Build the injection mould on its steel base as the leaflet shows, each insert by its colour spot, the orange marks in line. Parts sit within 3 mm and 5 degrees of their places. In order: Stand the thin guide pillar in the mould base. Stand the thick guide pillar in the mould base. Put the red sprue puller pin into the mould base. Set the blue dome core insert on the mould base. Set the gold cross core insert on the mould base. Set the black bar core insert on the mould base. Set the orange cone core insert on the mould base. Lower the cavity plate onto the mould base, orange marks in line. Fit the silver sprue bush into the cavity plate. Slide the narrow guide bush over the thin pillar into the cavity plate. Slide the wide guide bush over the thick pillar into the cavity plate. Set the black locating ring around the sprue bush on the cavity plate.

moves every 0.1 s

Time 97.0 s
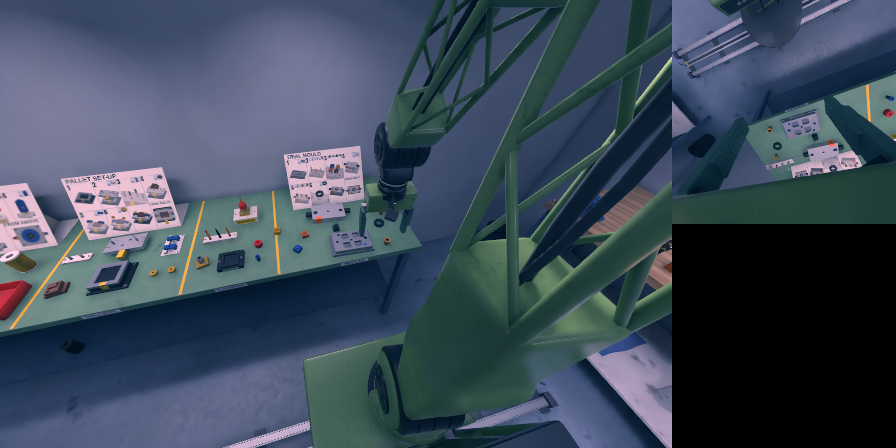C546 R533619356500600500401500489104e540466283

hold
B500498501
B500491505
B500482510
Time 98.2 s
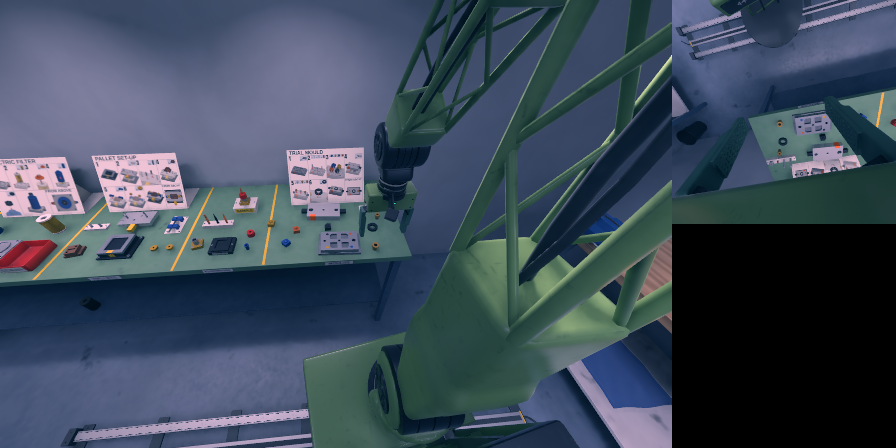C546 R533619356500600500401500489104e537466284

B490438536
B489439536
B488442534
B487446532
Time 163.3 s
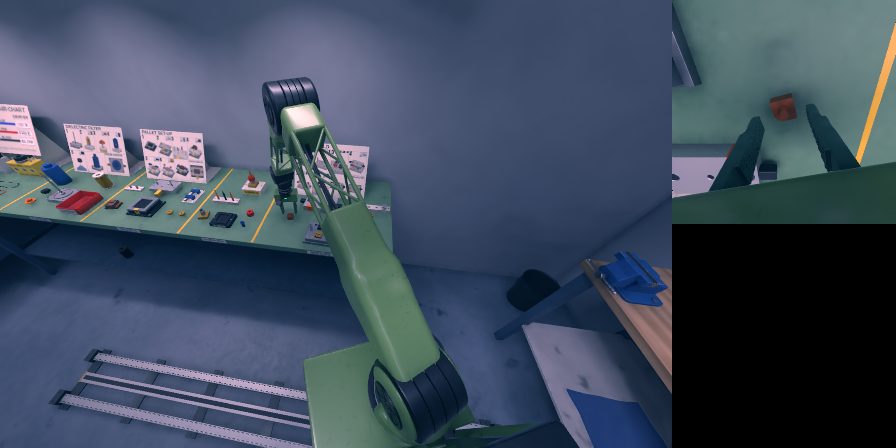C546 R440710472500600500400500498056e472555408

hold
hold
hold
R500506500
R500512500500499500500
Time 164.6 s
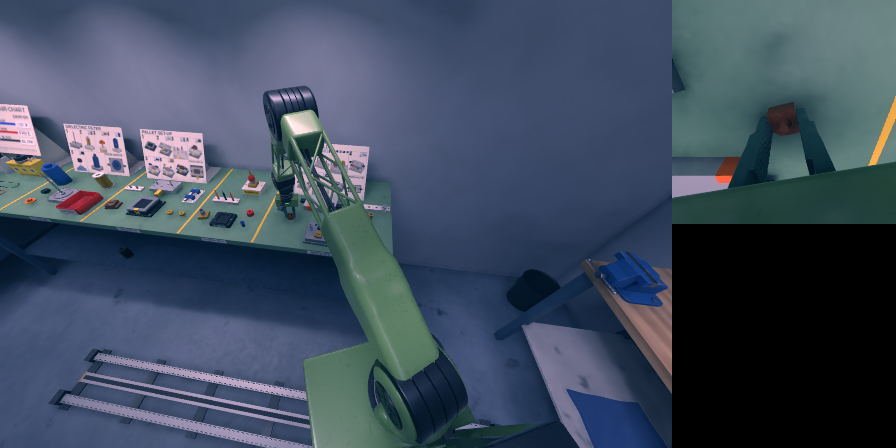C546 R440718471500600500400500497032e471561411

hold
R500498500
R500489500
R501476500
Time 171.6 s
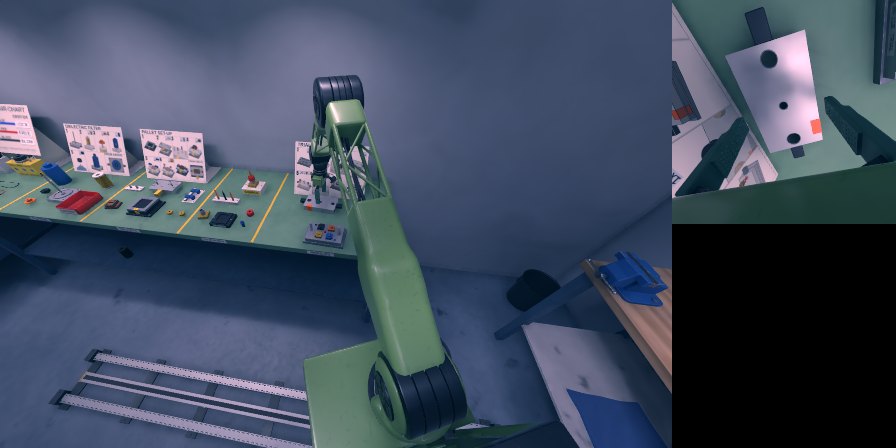C546 R481703496499600494475494403104e503557420

R500521502
R500509500
R500503500500500500500
hold
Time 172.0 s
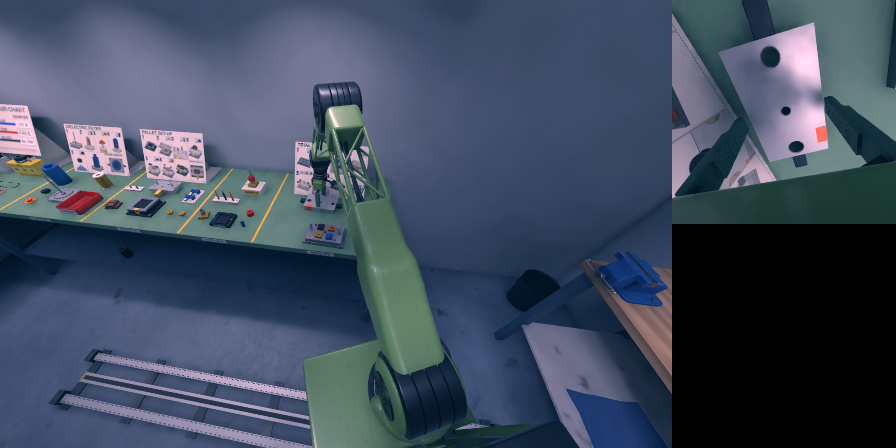C546 R481708496499600495476495403104e502561422

hold
hold
hold
hold
R500501499
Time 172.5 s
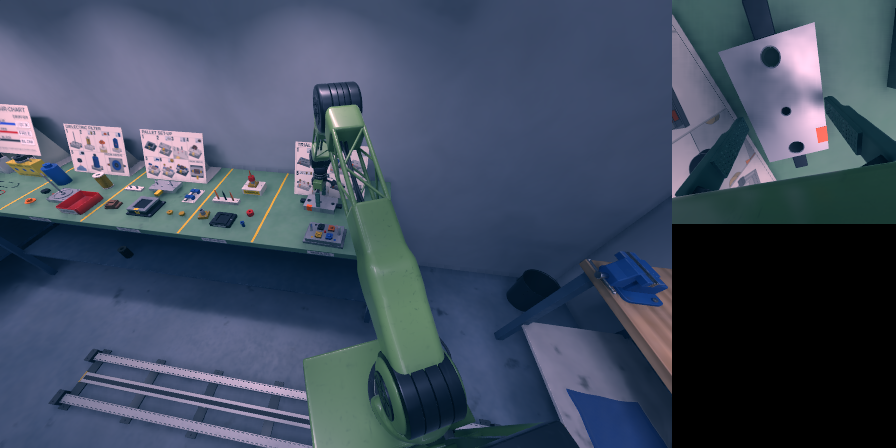C546 R481708496499600495476495403104e502561422

R500503499
R500505500
R500505500
R499504498
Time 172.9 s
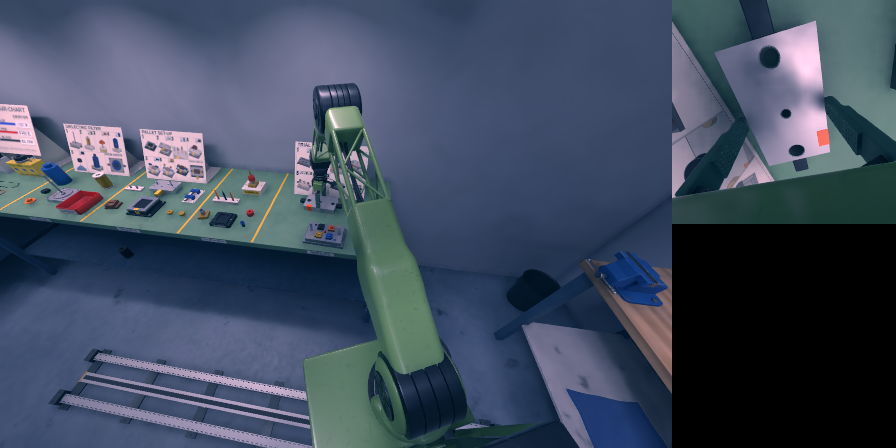C546 R481710496499600495476495403104e502562423

R499502497
R499501497501500500500
R499500496
R499500496501500499500
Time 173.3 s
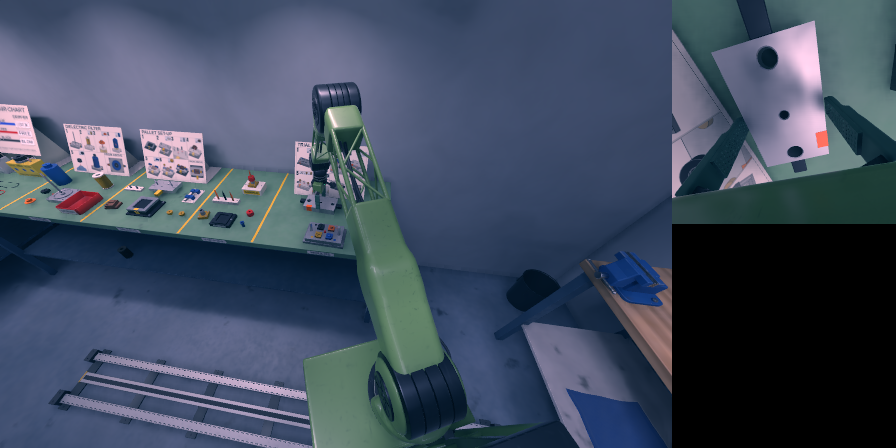C546 R481710495499600496476496403104e501561422

R499501497502500499500
R499501497502500500500
R500502498502500500500
R500502499
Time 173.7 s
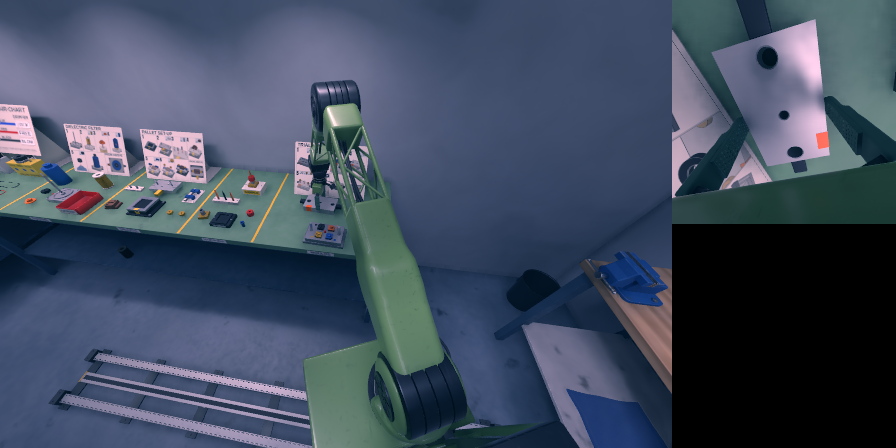C546 R481710494500600500476500403104e501560421

R500503499
R500503499500500500500
R500503499
R500504499
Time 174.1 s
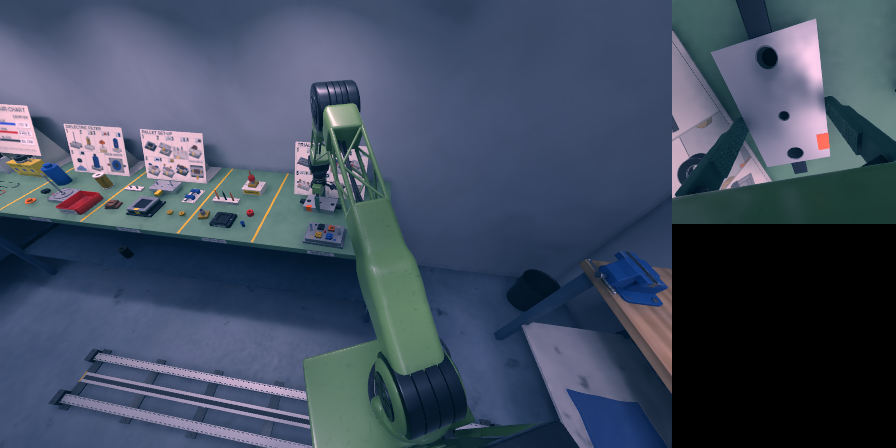C546 R480711494500600501476501403104e500560421

R500505499
hold
hold
hold
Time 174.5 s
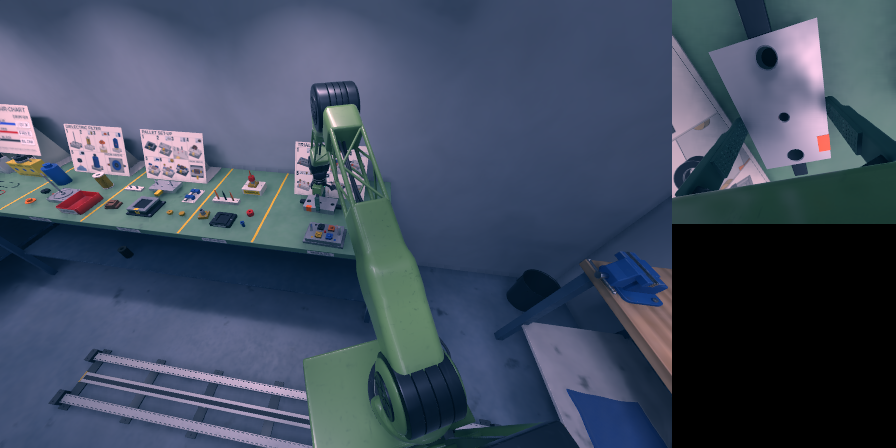C546 R480712494500600500476500403104e500560422

hold
R500502500500500500490
R500501500500500500490
R500501500500500500490
hold
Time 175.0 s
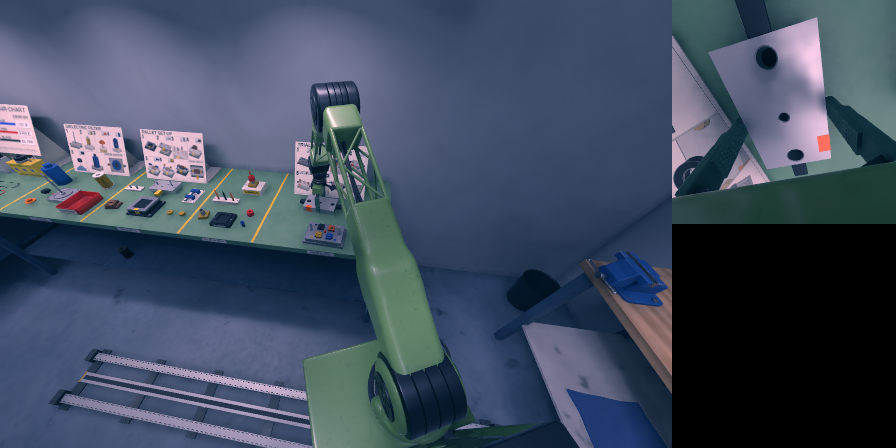C546 R480712494500600500476500403104e500560422

R500499500
R500493500
R500483500
R500468500
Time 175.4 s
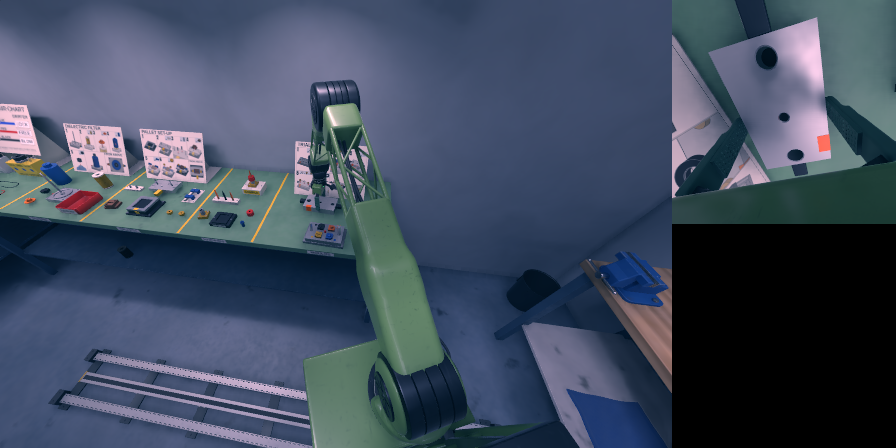C546 R481710494500600500476500403104e501559420

R500457500500501500500
R501446498500504500500
R501444494500510500500
R502452486501521500500
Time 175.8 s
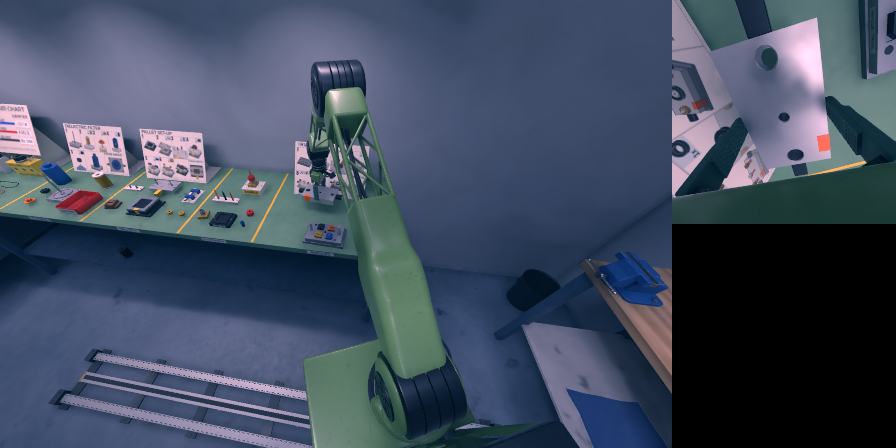C546 R481690493500600500469500405104e503545413

R503467480500531500500
R503479477500536500500
R504486476500536500500
R503491476500536500500
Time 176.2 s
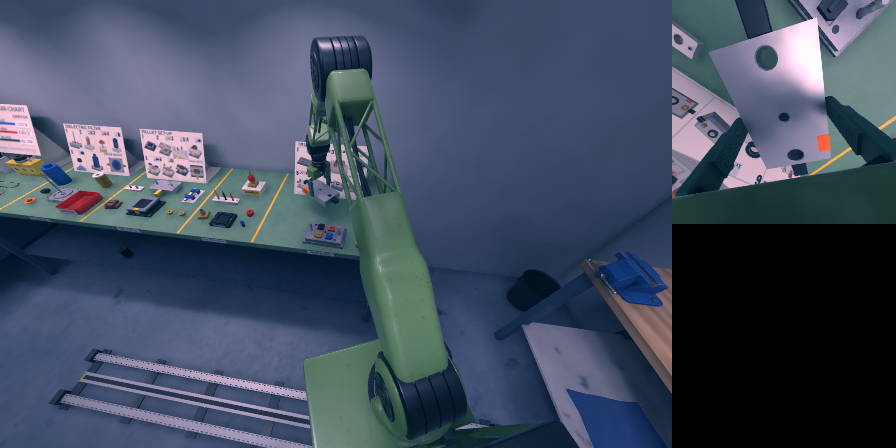C546 R482681483500600500425500434104e504534406

R503495476499536500500
R503496476499536500500
R504495476500536500500
R504495476500535500500
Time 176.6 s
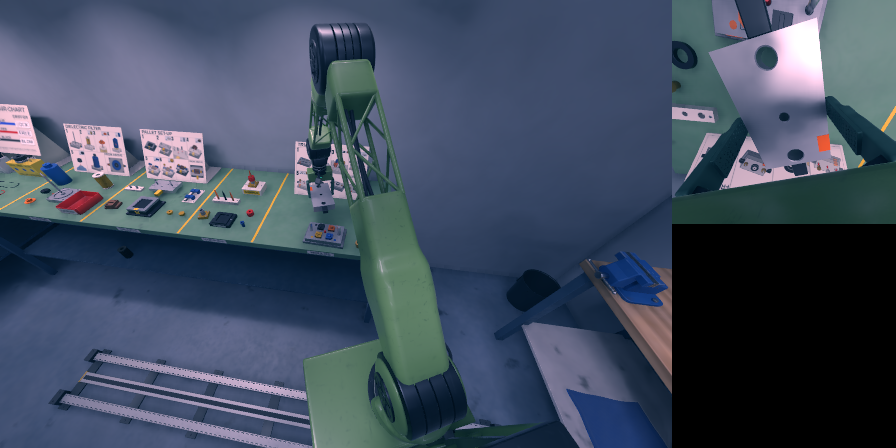C546 R483681474500600500402500479104e504529401

R503495476500535500500
R503496476500536500500
R503496475500536500500
R503495475500536500500
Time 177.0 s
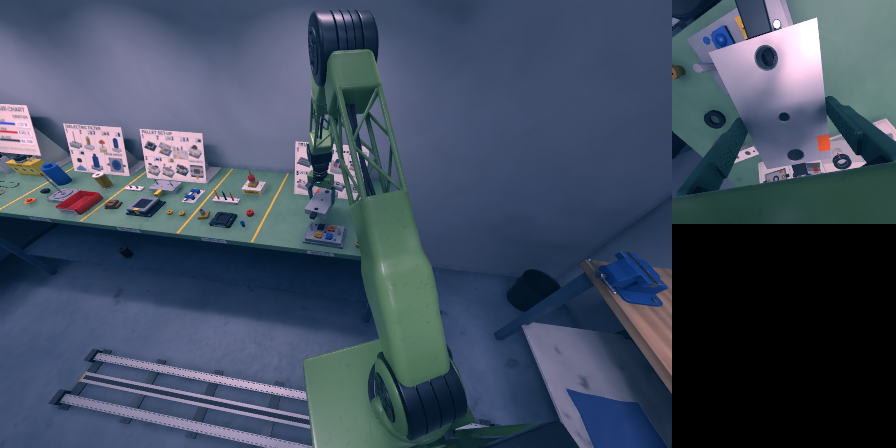C546 R485681462500600501409500541104e504524396

R504495475499536500500
R504496476499536500500
R504496477500536500500
R503495476500535500500
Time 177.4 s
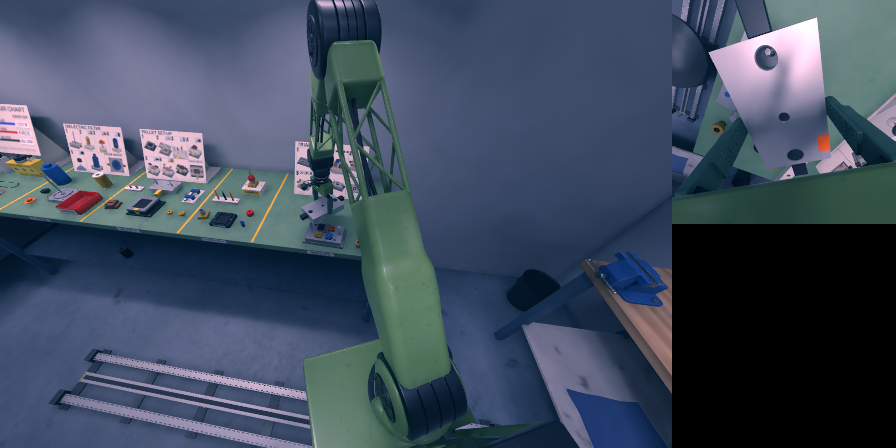C546 R486681452500600500446500584104e504520392

R503496475500535500500
R503500476500536500500
R504503477500535500500
R503509481500529500500
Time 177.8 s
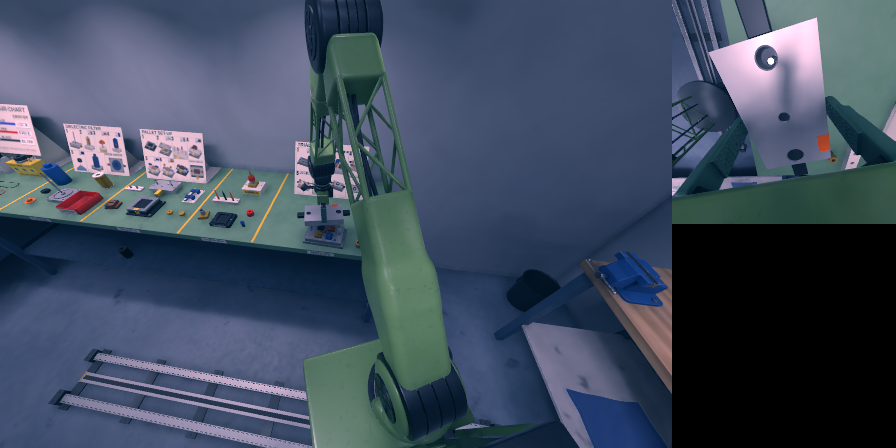C546 R488683441500600500500500600104e504517390

R502513485500521500500
R501510492499511500500
R501503497
hold
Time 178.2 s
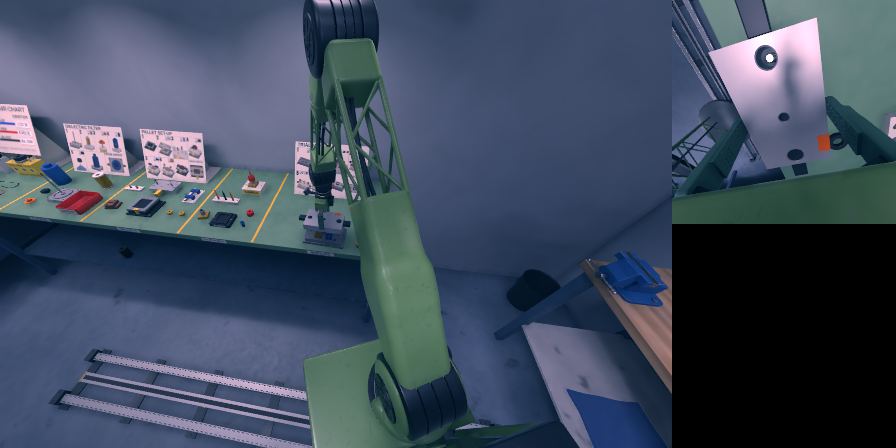C546 R488688437500600500520500598104e503520392

R500497499
hold
R500496500
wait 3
R500497499
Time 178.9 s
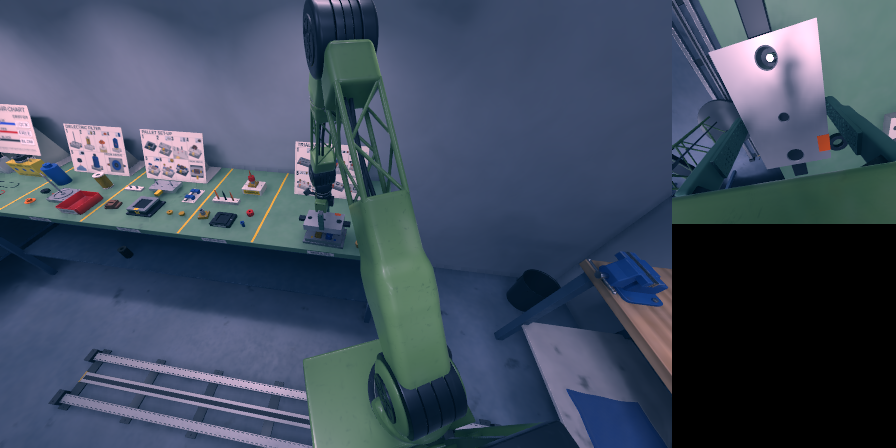C546 R488689437500600500519500598104e503520392

R500499499500501500500
R500500499
R500501500
R500501500
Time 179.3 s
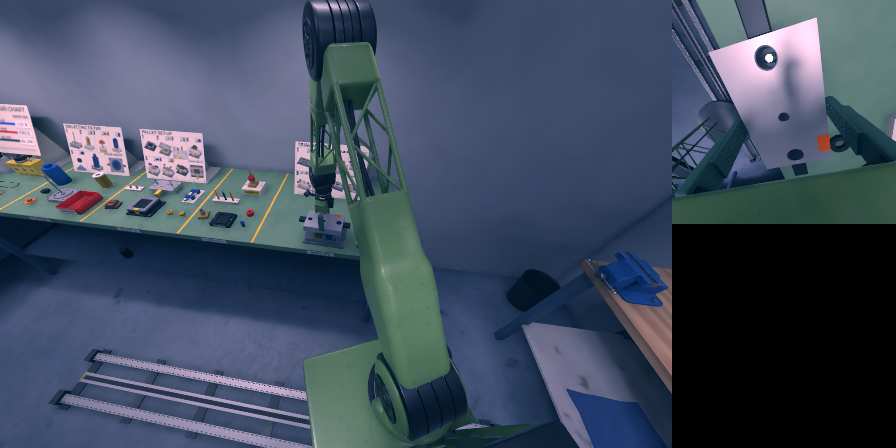C546 R488690437500600500520500598104e502521393

R500501500
R501500499
R501501499
R500501500
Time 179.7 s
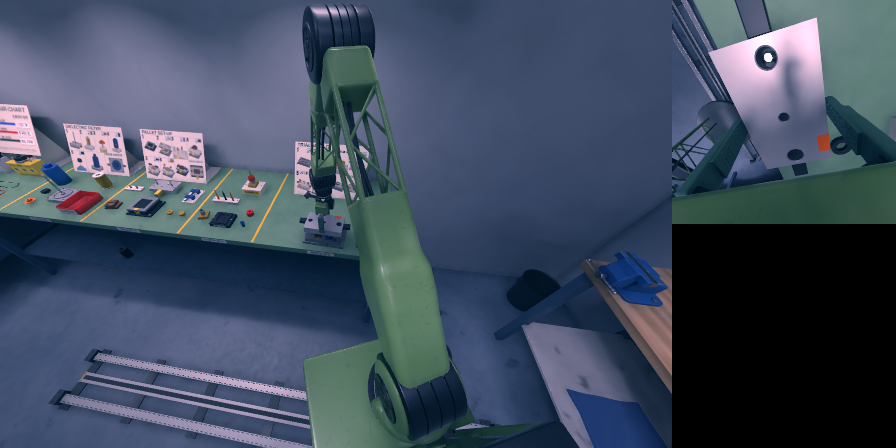C546 R488693437500600500520500598104e502523395

R500501500
R500501499
R500501499
R500501500
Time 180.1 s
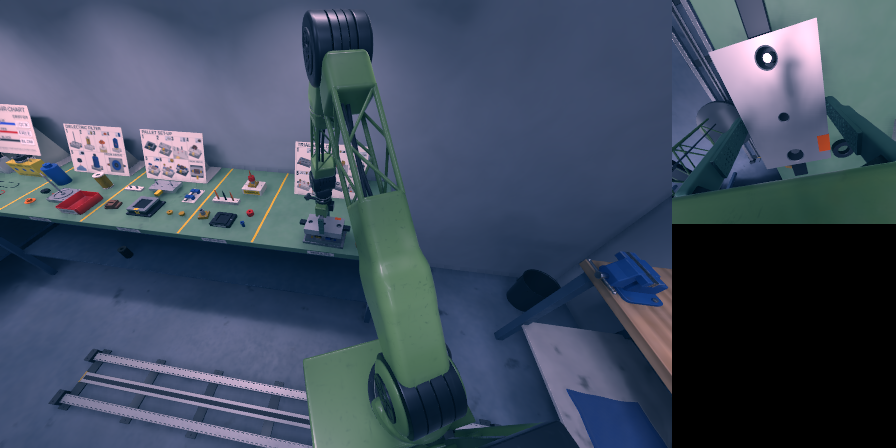C546 R488695437500600500520500598104e501524396

R500501500
R500501500
R500501500
R500501499
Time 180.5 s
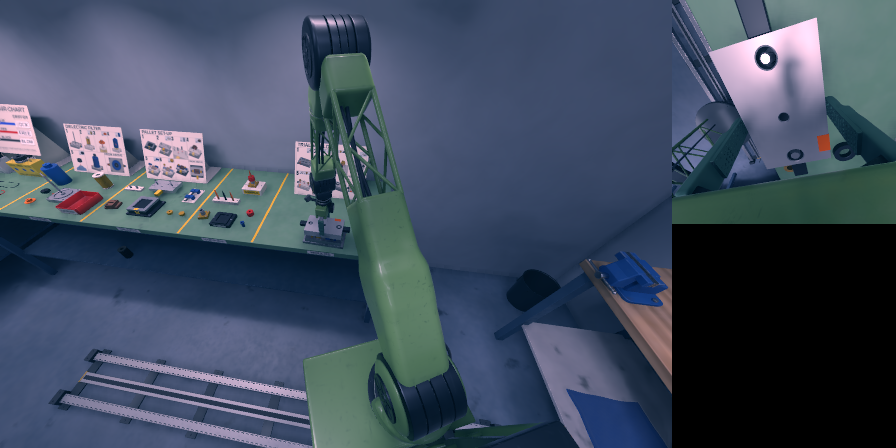C546 R488698437500600500520500598104e501526398

R500501499
R500501500
R500501500
R500501500
